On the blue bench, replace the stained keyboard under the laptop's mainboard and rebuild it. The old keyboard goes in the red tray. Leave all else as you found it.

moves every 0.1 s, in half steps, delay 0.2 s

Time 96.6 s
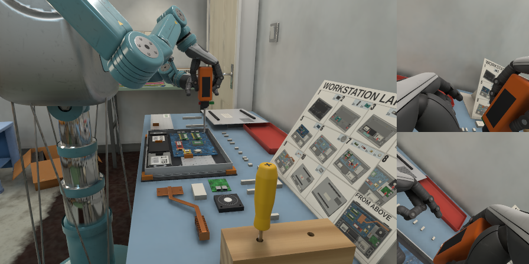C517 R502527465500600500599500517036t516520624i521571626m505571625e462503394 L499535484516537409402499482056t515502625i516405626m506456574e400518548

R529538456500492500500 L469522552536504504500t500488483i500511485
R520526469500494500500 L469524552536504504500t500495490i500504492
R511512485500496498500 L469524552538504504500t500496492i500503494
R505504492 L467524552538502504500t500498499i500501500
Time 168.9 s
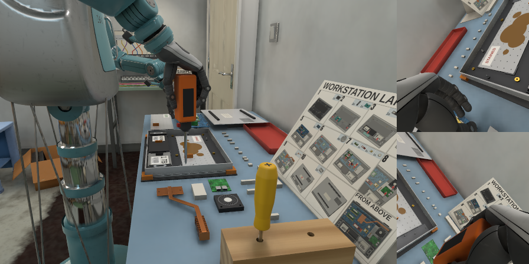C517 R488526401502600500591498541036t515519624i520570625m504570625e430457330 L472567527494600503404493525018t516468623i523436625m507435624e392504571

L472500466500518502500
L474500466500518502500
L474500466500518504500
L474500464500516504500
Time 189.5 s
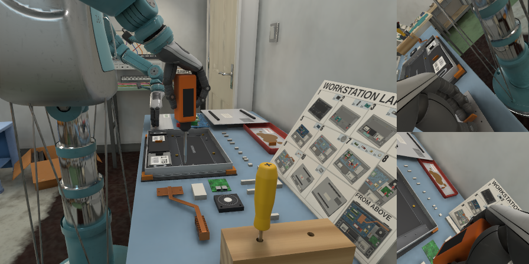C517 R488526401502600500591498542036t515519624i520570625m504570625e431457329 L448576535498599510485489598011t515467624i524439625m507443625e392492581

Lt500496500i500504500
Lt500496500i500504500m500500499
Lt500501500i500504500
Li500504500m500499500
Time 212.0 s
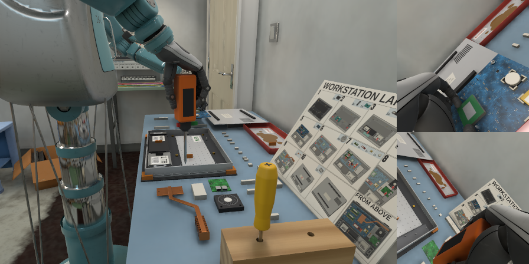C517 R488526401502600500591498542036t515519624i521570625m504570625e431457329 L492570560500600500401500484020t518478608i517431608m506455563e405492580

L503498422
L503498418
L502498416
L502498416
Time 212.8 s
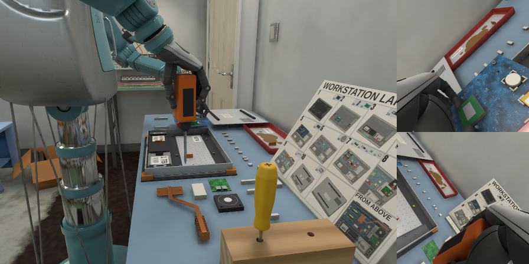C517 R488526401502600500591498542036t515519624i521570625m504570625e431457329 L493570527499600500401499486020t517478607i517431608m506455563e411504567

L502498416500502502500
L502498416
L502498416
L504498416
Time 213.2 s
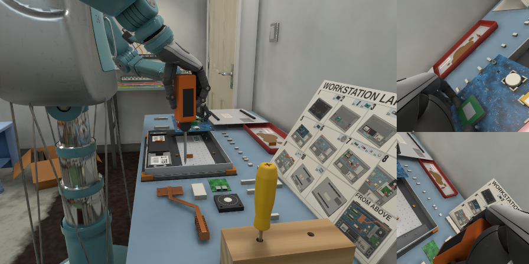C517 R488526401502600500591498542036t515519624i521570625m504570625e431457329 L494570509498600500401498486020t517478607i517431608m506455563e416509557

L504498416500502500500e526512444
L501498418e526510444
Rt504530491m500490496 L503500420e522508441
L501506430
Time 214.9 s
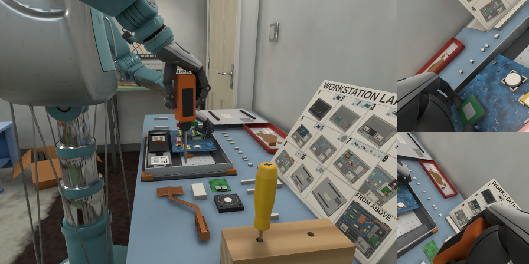C517 R488526401502600500591498542036t516519624i521570625m504570625e431457329 L495576477497600500401497488020t517478607i517431608m506455563e424515530

hold
hold
L500502500
L500506500
L500508500
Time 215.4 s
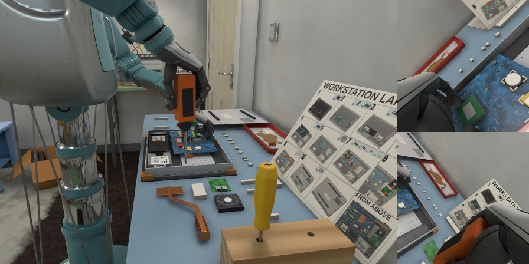C517 R488526401502600500591498542036t516519625i521570625m504570625e431457329 L495577477498600500401498486020t517478607i517431608m506455563e424515529

L500508500
L500506500
L500506500
L500504500
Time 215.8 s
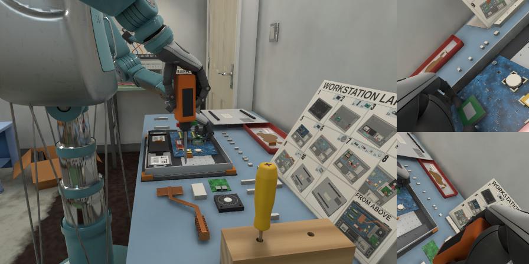C517 R488526401502600500591498542036t516519625i521570625m504570625e431457329 L495579477498600500401498486020t517478607i517431608m506455563e424515528

hold
Rt501530491m500491497
hold
hold
Lt500490497i502509497
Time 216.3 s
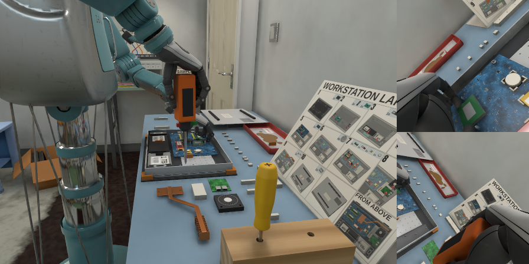C517 R488526401502600500591498542036t516519625i521570625m504570625e431457329 L495580477498600500401498486020t517478607i517431608m506455563e424515528

Lt500500499i500501500
Lt500501500i500499500
L500502500t500502500i500498500
Lt500503500i500497500
Lt499503500i499497500
Lt499505500i499493500m500501504
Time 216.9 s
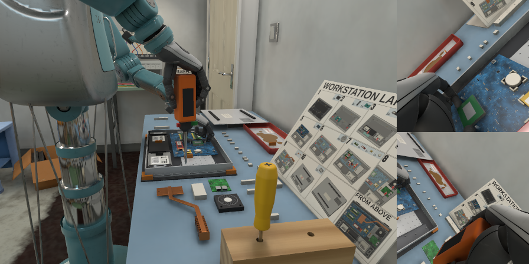C517 R488526401502600500591498542036t515519624i522570625m504570625e431457329 L495580477498600500401498486022t517480607i517430607m506455563e424515528

Lt499502499i498493500m500502507
Lt498500499i499493500m500501509
Lt500499499
L500490502i499497501m500499504
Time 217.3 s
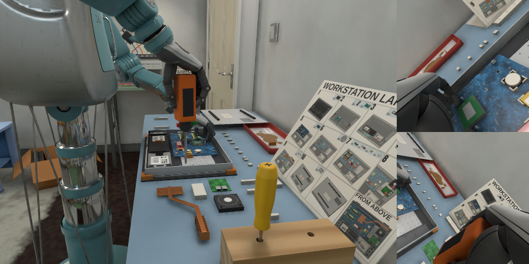C517 R488526401502600500591498542036t515519624i522570625m504570625e431457329 L495580477498600500401498486028t516484607i516425607m506457566e424515528

L500472502m500499502
L499456516500500498500i500501500m500500502
L493450540i500503500e497494550
L491448549496500500500t499507507i499497507
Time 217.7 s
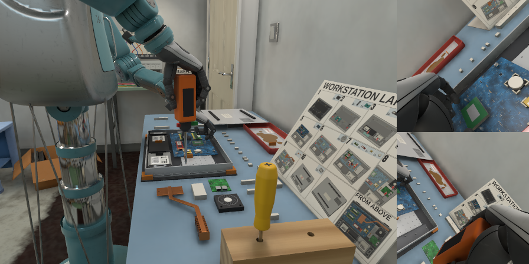C517 R488526401502600500591498542036t515519624i522570625m504570625e431457329 L495576478498600500401498486029t516483606i516420608m506456573e424515529

L493448544488500499500t499511513i499490515
L496454530480500499500t499514516i499485516
L499462516472500496500t499516511i501486510
L502466506466500494500t503511505i501491503
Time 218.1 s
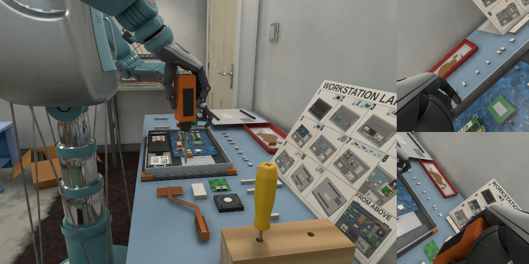C517 R488526401502600500591498542036t515519624i522570625m504570625e431457329 L494566486499600496401498486037t515488613i515416616m506457574e422514540

L502468502462500494500t501505501
L502466500462500496500t500502500i500499500
L502466498462500496500
L502468496462498494500
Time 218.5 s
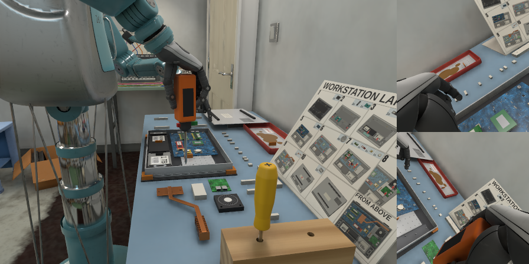C517 R488526401502600500591498542036t515519624i522570625m504570625e431457329 L494558487503595470401499486059t517503624i515402625m506457574e417513549

L502468498464498494500e480490529
Rt503530492i499481494 L502468498464500494500
L504468498462500494500
R501498510 L502470498462500494500
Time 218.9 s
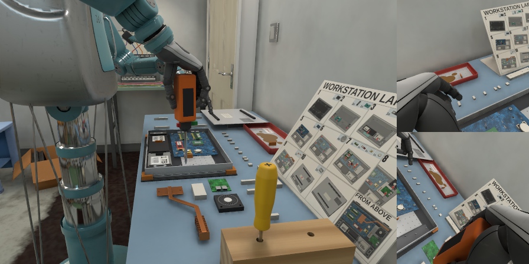C517 R488526401502600500591498542036t515519624i521570625m504570625e431457329 L495550485507584446401499486060t515504624i515401625m506457574e412512555

R504498526500504500500 L502470498462500494500
R509496549500506500500 L502470496464500494500
R513496573500508500500 L502470496464500494500
R516496587500510500500 L502470496462500496500
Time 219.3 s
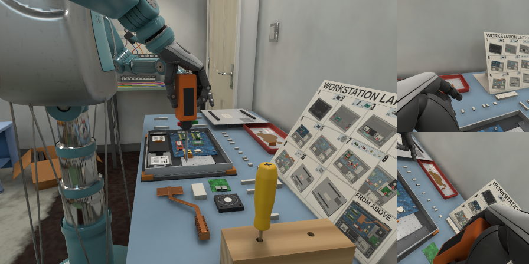C517 R489526405502600501591498540036t515519625i521570625m504570625e432461330 L496543484510566426401500486060t515504624i515401625m506457574e409510560

R518496593498512498500 L502470498462500496500
R518496595498512498500 L504472498468498494500
R516496595500510500500 L502480498476498496500
R516496595500510500500 L500488498484500497500
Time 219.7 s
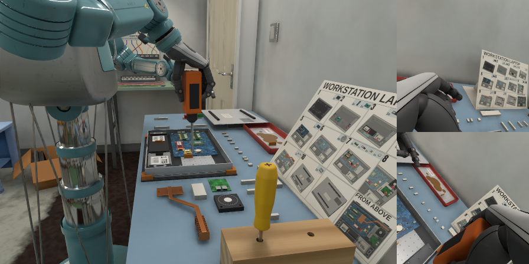C517 R492526423502600500594498533036t515519625i521570625m504570625e441486344 L496536482512544411401500486060t515504624i515401625m506457574e408507564

R516496593500510500500 L500494500490500497500
R516496595500512498500e547532605 L500498500
R516496595500512498500
R516496593500510498500
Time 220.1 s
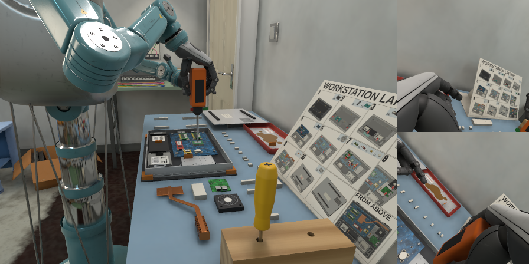C517 R496526442502600500597499526036t515519625i521570625m504570625e452501366 L497533482514534407401500485060t515504624i515401625m506457574e409505566

R516496589500510500500
R513496575500508500500
R509496551500506500500
R504496528
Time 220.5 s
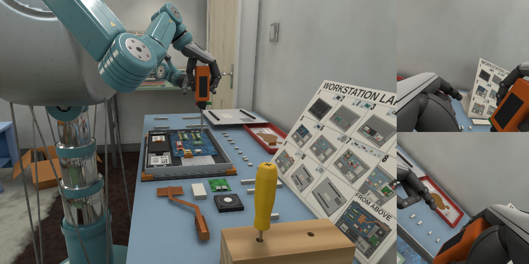C517 R500525462502600499598498518036t515519625i521570625m504570625e460504388 L497533482514534407401500485060t515504624i515401625m506457574e409505566

R503496514500502498500
R502498506
hold
R500500500502500500500
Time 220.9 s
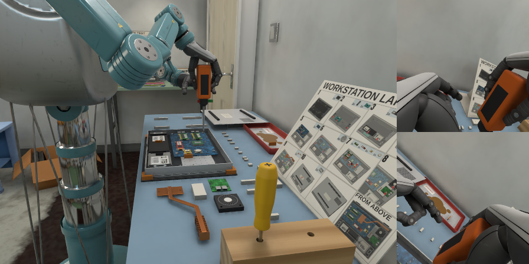C517 R501525467502600498599498516036t515519625i521570625m504570625e461504397 L497533482514534407401500485060t515504624i515401625m506457574e409505566

hold
hold
L503506480
L507514460498500500500
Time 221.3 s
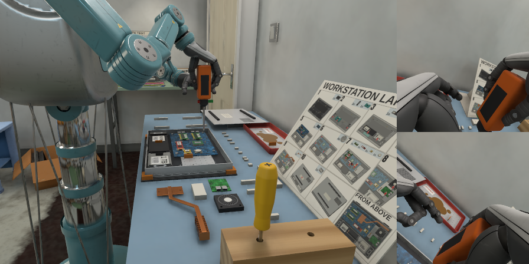C517 R501525468502600499599498516036t515519625i521570625m504570625e461504397 L497533482514534407401500485060t515504624i515401625m506457574e409505566

L508520446496500500500
L508522446
L501518454498498498500
L496514466
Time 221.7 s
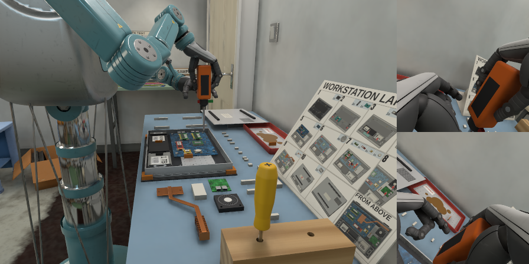C517 R501525467502600499599498516036t515519625i521570625m504570625e461504397 L498536474514533407401500486060t515504624i515401625m506457574e411509560

L487508481
L482502493
L478500497
L480500497
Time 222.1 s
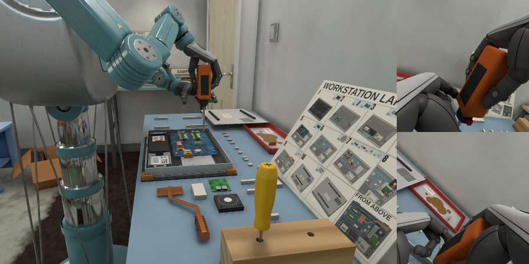C517 R501525467502600499599498516036t515519625i521570625m504570625e461504397 L497538467515532406401501485060t515504624i515401625m506457574e409514552

L486500497i500504501
L496498502i500504501
L507496512
L516492527i501505501
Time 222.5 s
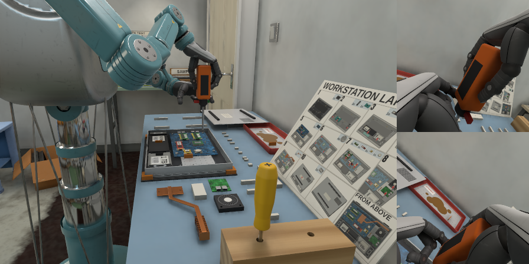C517 R500525467502600499599498516036t515519625i521569625m504570625e461504397 L494538467515532407401501485061t515504624i515399625m506457574e405515551

L515486547
L508480557i500499500
L502480554
L499486540
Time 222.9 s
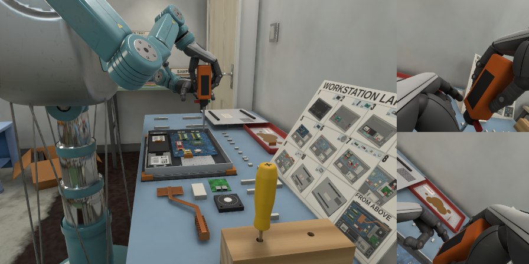C517 R501525467502600499599498516036t515519625i521570625m504570625e461504397 L496536474515532407401501485059t515504624i515404626m506457574e408512556

L498492524
L499496512
hold
hold
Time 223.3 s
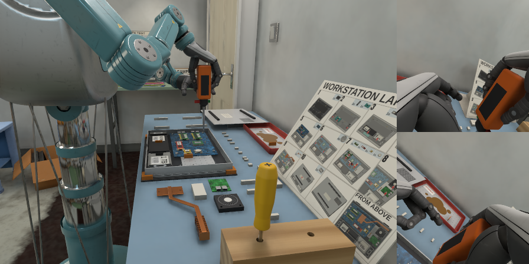C517 R501525467502600499599498516036t515519625i521570625m504570625e461504397 L496534481515532407401501485060t515504624i515402626m506457574e409506565

hold
R485504489500496500500 L493506514510502503500t500493500i500505500
R466514474500492500500 L486512529520502503500t500490498i500510497
R449524459500488500500 L477518543528502504500t500487491i500510494
R437530450500486502500t504530492m501491498e465512426 L473522548534502504500t500487484i500510488
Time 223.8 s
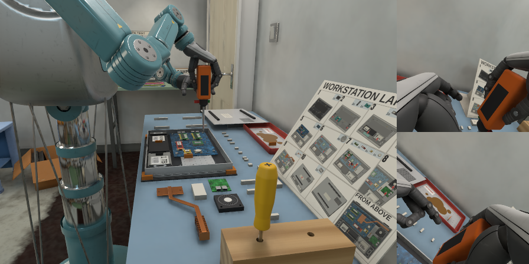C517 R500526467502600499599498517036t515519625i521570625m504570625e461505396 L496534483514535407401501485058t515503624i515403626m506457574e408505566

R433534446500484502500e461508417 L473524552538502504500t501490485i501511484
R435534448500486502500e459504421 L473524552538502504500t500496491i500505491
R449526459500488500500 L473524552536502504500t500497496i501503494
R464516472500492500500 L471524552536502504500t500498500i500501500
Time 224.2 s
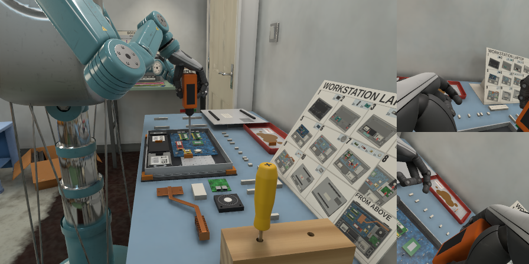C517 R489531458502600500597498525036t516519625i521570625m505570625e453507381 L491538491512552416401501487035t516487613i515417617m506457574e402503571

R479508485500496502500 L473524552538502504500t500493499i501507498m500500498
R490504493500498502500 L473524550538502504500t500499500i500501500m500499500
R498500498 L473524550538502504500t500495498i500504497m500500498
L473526550538502504500t500503500i500497500m500500501
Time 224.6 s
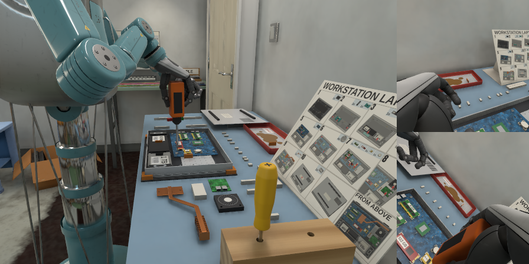C517 R479536450502600500595498532036t516519625i521570625m505570626e447507371 L484545505509576435401502488027t516482607i516424609m506457574e397499575

L473526550536502504500i500498500e491482515
R500498500 L473526550536502504500e493482516
L473526550538502504500
L473528548538502504500
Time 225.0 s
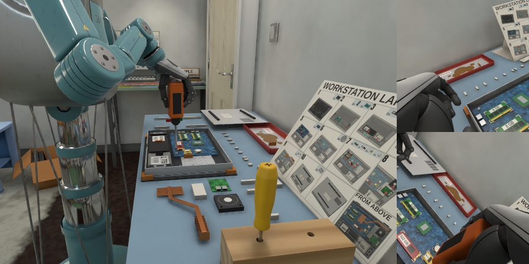C517 R479536450502600500594498533036t516519625i521570625m505570626e447507371 L479551516506590457401502490026t516482607i516424608m506457574e394496579

L473528548538502504500
L473528548536502504500
L477522539528502504500
L484516527520500503500
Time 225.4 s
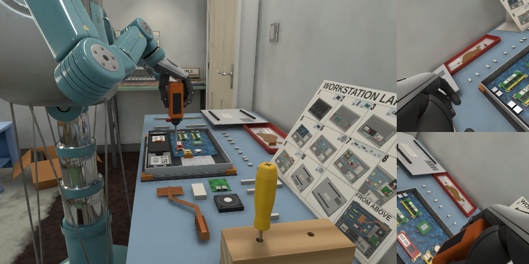C517 R479537450502600500594498533036t516519625i521570625m505570626e447507371 L473557528503599483400501492028t516483607i516423608m506457574e392494580

L491508515512500503500
L495504508508500501500
hold
hold
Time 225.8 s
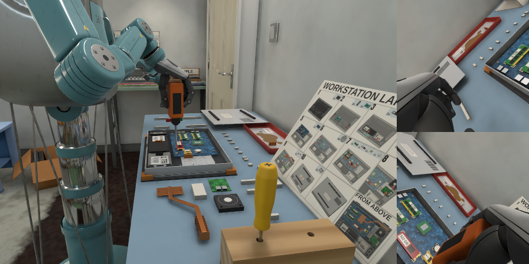C517 R479537450502600500594498533036t516519625i521570625m505570626e447507371 L469561535500600499400500493028t516483607i516423608m506457574e391494581

hold
R500500500498500498500
R498504500
R498506502498500498500
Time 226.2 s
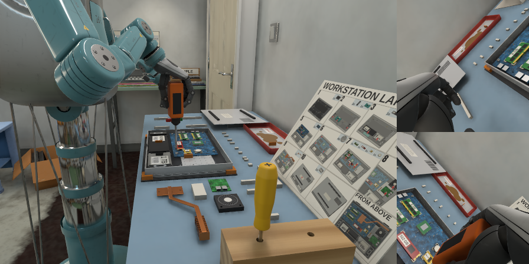C517 R479537450502600500594498533036t516519625i521570625m505570626e447507371 L469561535500600501400501493028t516483607i516423608m506457574e391494580

R500508500
R500508500
R500510500
R500512500
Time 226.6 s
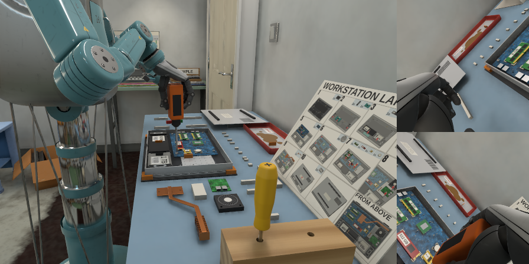C517 R479538450503600499594497533036t516519625i521570625m505570626e446507371 L469561535501600500400501493028t516483607i516423608m506457574e391494580

R498518500
R498518498
hold
hold
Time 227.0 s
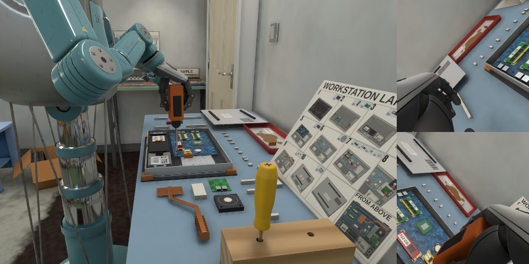C517 R479539451504600500594497533036t516519625i521570625m505570626e446508371 L469561535501600500400501493028t516483607i516423608m506457574e391494580

hold
hold
hold
hold
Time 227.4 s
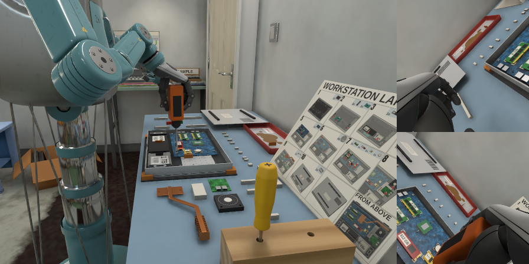C517 R479539451504600500594497533036t516519625i521570625m505570626e446508371 L469561535501600500400501493028t516483607i516423608m506457574e391494580

hold
hold
hold
hold
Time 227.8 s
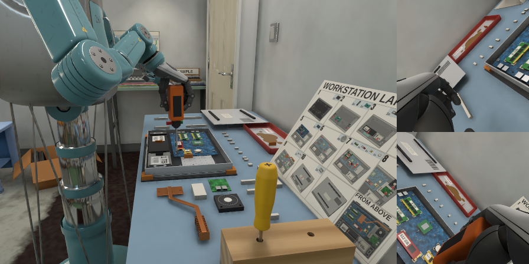C517 R479539451504600500594497533036t516519625i521570625m505570626e446508371 L469561535501600500400501493028t516483607i516423608m506457574e391494580

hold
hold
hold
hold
